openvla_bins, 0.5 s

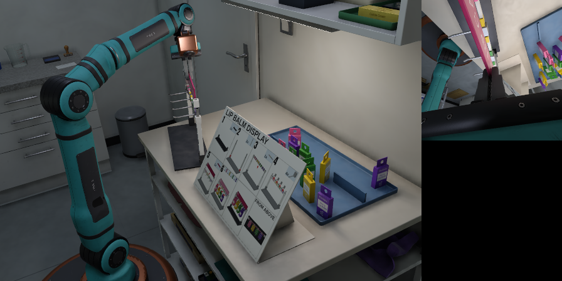R -81 -241 1497, 14 98 13, 98 -15 11, 3. Base. Camera 809, -8 -87 -49

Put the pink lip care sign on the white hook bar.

128 131 128 130 128 128 0 128 128 128
